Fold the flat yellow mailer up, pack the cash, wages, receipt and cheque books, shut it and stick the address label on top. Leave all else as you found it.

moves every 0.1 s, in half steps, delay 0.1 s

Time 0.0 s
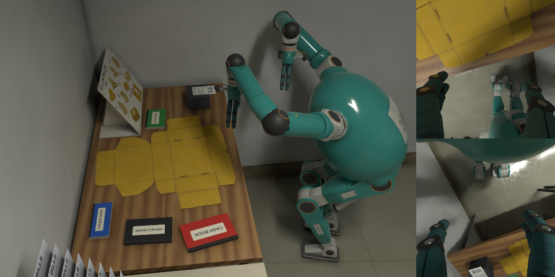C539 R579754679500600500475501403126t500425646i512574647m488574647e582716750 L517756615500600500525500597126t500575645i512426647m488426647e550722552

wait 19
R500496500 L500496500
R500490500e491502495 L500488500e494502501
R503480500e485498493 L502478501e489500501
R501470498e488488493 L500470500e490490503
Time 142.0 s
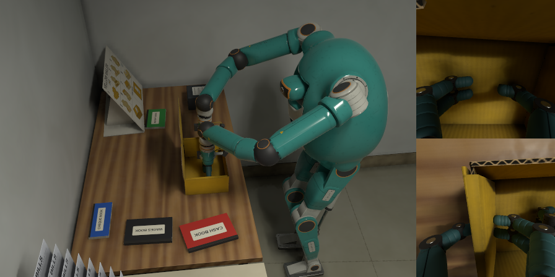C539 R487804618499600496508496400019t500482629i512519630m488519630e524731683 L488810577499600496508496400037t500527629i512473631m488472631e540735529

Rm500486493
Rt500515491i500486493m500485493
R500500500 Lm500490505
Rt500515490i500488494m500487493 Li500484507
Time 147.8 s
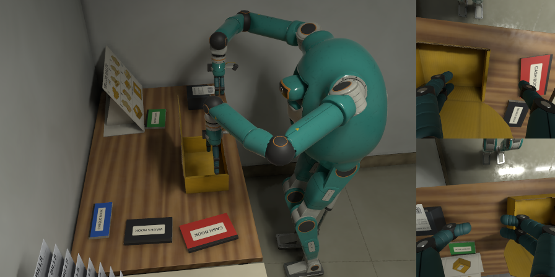C539 R504750658499600498508498400045t500469630i512531630m488530630e537699728 L497766553499600497516498401125t500573646i512431647m488431647e552712500

R517478541 L534454400504490498500
R508494519 L532458406502492497500t500501500
L528462418501494498500
L520470437501494498500
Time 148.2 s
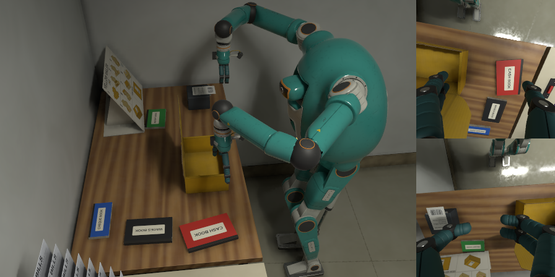C539 R507745665499600500508500400045t500469630i512531630m488530630e541697732 L504756534499600500521500402126t500575645i512426647m488426647e564705490

L513482460501496498500
L506494479
hold
hold
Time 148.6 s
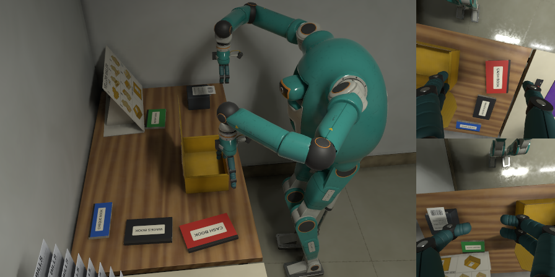C539 R507745665500600500508500400045t500469630i512531630m488530630e540697732 L507751524499600501524501403126t500576646i512426647m488426647e571701486

hold
hold
R500502500
R502502501 L500500500
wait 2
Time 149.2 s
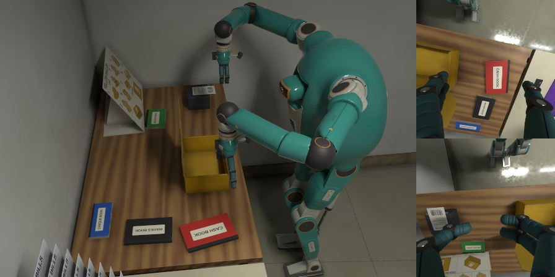C539 R507745665500600500508500400045t500469630i512531630m488530630e540697732 L507751525499600501524501403126t500576646i512426647m488426647e571701486

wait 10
Rt500499502i500501502m500502502
Rt500490510i500510510m500511510
Rt500476516i500526516m500527516
Rt500463513i500533514m500533514
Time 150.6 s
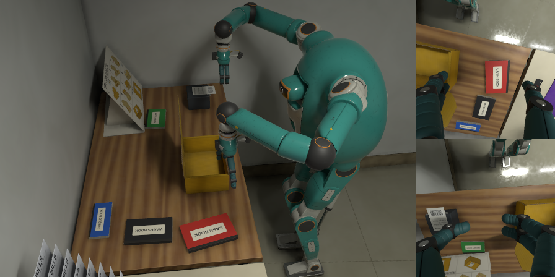C539 R508745666500600500508500400066t500459640i512542641m488542641e541697732 L507751524499600501524501403126t500576646i512426647m488426647e571701486

Ri500528507m500528507
Rt500481500
Rt500491499i500510499m500509499
Rt500495499
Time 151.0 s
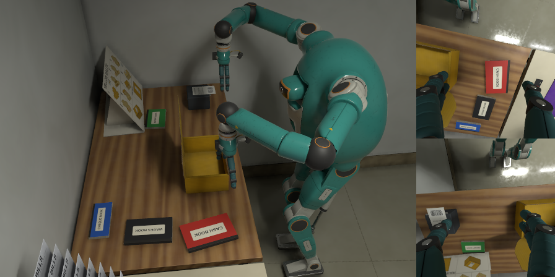C539 R508745665500600500508500400126t500427646i512571647m488571647e540697732 L507751525499600501524501403126t500576646i512426647m488426647e571702486

hold
hold
Rm500501500 B504502500
B514509502
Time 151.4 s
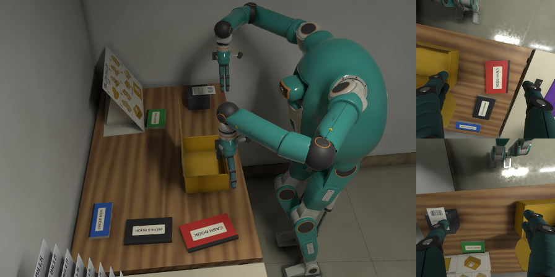C539 R507745665500600500508500400126t500425645i512574646m488574646e540697731 L507751524499600501524501403126t500576646i512426647m488426647e570702486

R498500499 B526518504
B535524505
B537525504
B531521504
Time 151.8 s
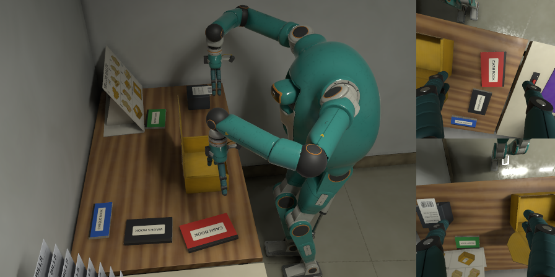C539 R494745653500600500509500400126t500425645i512574646m488574647e526697720 L495752512499600501525501403126t500576646i512426647m488426647e559702475

B519512502
hold
hold
R505500504
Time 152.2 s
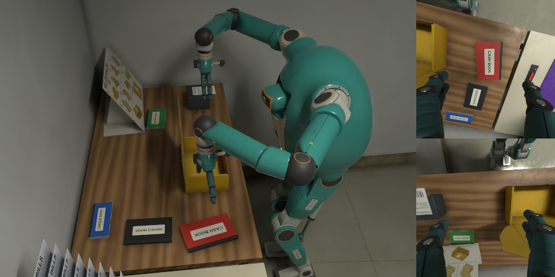C539 R489745650500600500509500400126t500425645i512574646m488574647e521697716 L490751509499600501526501403126t500576646i512426647m488426647e555702471

hold
hold
hold
hold
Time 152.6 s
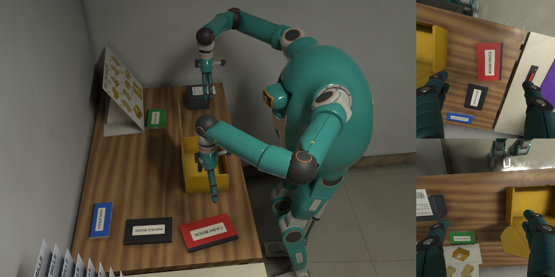C539 R489745650500600500509500400126t500425645i512574646m488574647e521697717 L491751509499600501526501403126t500576646i512426647m488426647e555702472

hold
hold
hold
R500506500 L500508500
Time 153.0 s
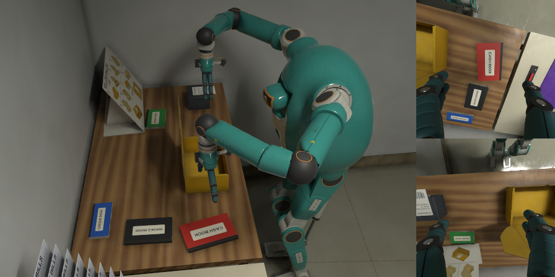C539 R489745650500600500509500400126t500425645i512574646m488574647e521697717 L491751509499600501526501403126t500576646i512426647m488426647e555702472

R500524500500500497500e487534500 L500524500500500497500e491530495
R500544500501500496500e473564502 L500544500501500496500e485556491
R497560500501500496500e469582504 L500562500501500496500e483570487
R497552500e475576506 L498552499500500500500e491562485
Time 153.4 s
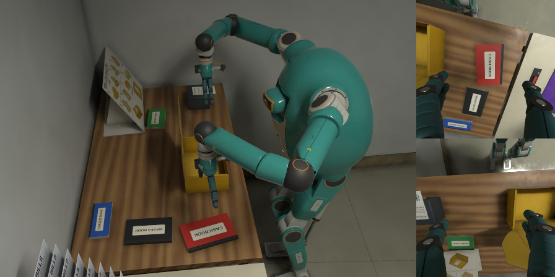C539 R489755650503600500509500400126t500425645i512574646m488574647e517709717 L491761509502600501526500403126t500576646i512426647m488426647e553712470

R502546501e481568505 L501546498e494558488
R502538501e482560504 L503538500e495552491
R500532500e483554502 L500532500e496546492
R500532500e484552501 L500532500500500503500e496544492
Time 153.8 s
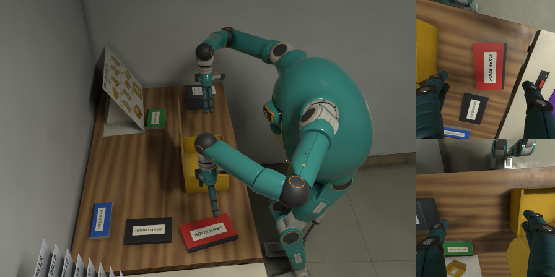C539 R490764650502600500509500400126t500425645i512574646m488574647e513723718 L491770509502600501526500403126t500576646i512426647m488426647e551724468

R500534500500500503500e486554502 L500532500e498546493
R500530500e487552500 L500528500499500502500e496546495
R500520500e487546497 L498518499499500502500e495540496
R500506500499500502500e491528498 L498506499500500503500e497526498
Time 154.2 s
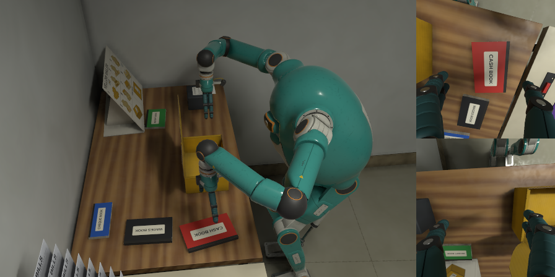C539 R489770650501600500509500400126t500425645i512574646m488574647e511732718 L491776509500600500526500403126t500576646i512426647m488426647e551731467

hold
L500498500
hold
R500504500
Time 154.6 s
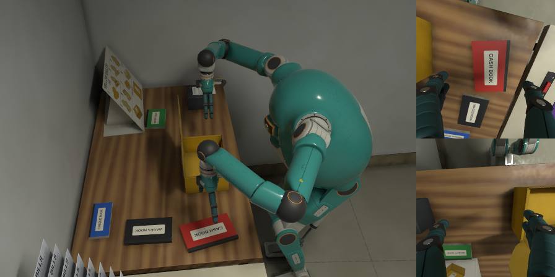C539 R489770650500600500509500400126t500425645i512574646m488574647e510735718 L491775509499600501526501403126t500576646i512426647m488426647e551734466

L500504500
L498512493498496499500
L492524484498494499500
L489530481500492497500
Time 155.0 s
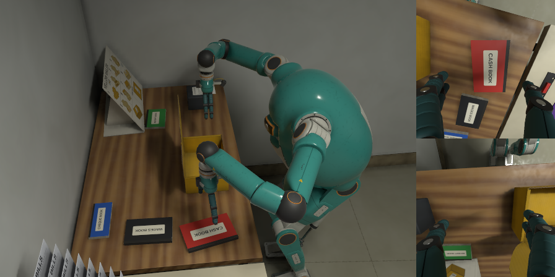C539 R490770650500600500509500400126t500425645i512574646m488574647e510735718 L490778507499600500528500404126t500576646i512426647m488426647e551735466

L489528481500492497500
L491516488
L496506495
hold
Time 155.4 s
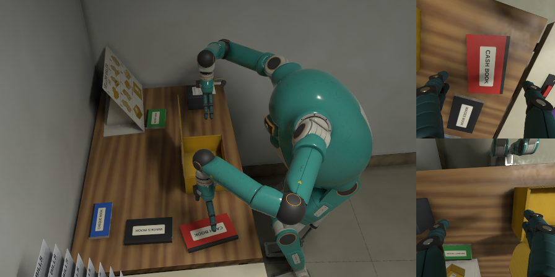C539 R489770650500600500509500400126t500425645i512574646m488574647e510735718 L489782505501600500531500405126t500576646i512426647m488426647e551737467

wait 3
L502500501
L502498501
hold
hold
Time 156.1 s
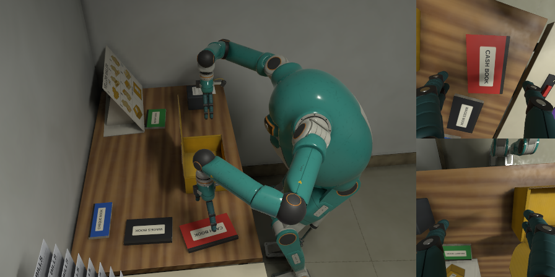C539 R489770650500600500509500400126t500425645i512574646m488574647e510735718 L489781505501600500531500405126t500576646i512426647m488426647e551736466

hold
L500520500
L501542498
L504568498
